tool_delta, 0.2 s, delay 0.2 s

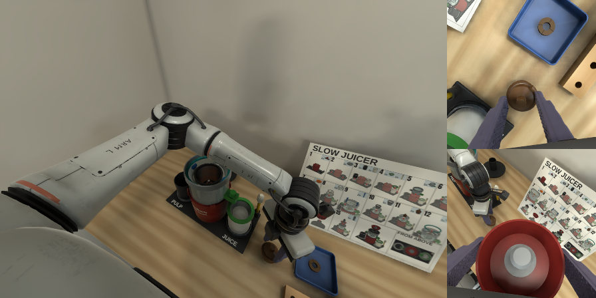R 347 177 -9, -12 82 56, 98 0 22, 123. L 148 513 170, 0 100 0, 29 0 -96, 46. Base. Camera 586, 0 62 78, 100 0 0

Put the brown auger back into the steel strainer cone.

R500500500500500500490 L500500499500500500463 B500500500
